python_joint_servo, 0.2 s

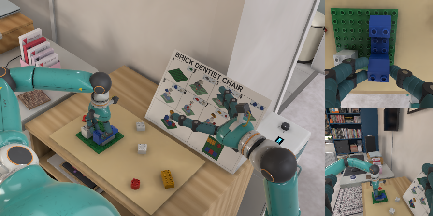R joints 95 49 24 125 100 -86 108, 389 -118 502, 31 95 -7, 95 -31 3, 126, tips 0 -75 146, 12 74 147, -12 74 147. L joints 102 84 -65 114 -87 90 -45, 486 281 77, 2 5 -100, -17 -98 -5, 30, tips 0 23 144, 12 -24 146, -12 -23 147. Torso joints 327. Base. Camera -302 -397 1140, 65 36 -67, 55 -83 9
right.servo_j([1.657, 0.862, 0.413, 2.180, 1.749, -1.506, 1.892])
right.gripper.move(0.126)
right.move_thumb(0.000, -0.075, 0.146)
right.move_index(0.012, 0.074, 0.147)
right.move_middle(-0.012, 0.074, 0.147)
left.servo_j([1.781, 1.475, -1.130, 1.998, -1.511, 1.570, -0.782])
left.gripper.move(0.030)
left.move_thumb(0.000, 0.023, 0.144)
left.move_index(0.012, -0.024, 0.146)
left.move_middle(-0.012, -0.023, 0.147)
torso.move(0.327)
base.move(0.000, 0.000, 0.000)

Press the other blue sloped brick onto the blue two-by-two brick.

left.servo_j([1.780, 1.475, -1.130, 1.997, -1.510, 1.570, -0.784])
left.gripper.move(0.035)
left.move_thumb(0.000, 0.026, 0.144)
left.move_index(0.012, -0.026, 0.146)
left.move_middle(-0.012, -0.025, 0.147)
